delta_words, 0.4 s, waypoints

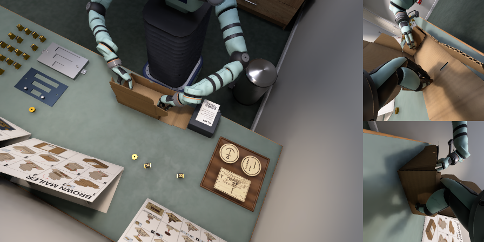R -196 989 511, -16 74 -65, 90 -17 -41, 18, tips 13 27 103, 18 58 105, 4 57 104. L 2 991 430, -12 98 -18, 95 6 -31, 0, tips 12 -35 103, 18 -43 104, 2 -47 105. Base. Camera 1022, 8 93 35, 100 -8 0

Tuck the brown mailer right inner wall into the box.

R left 3 down 7 away 1 close 18t503516495i499485496m500492498 L right 0 tipaway 0t506474486i498515492m503513493 B499499500
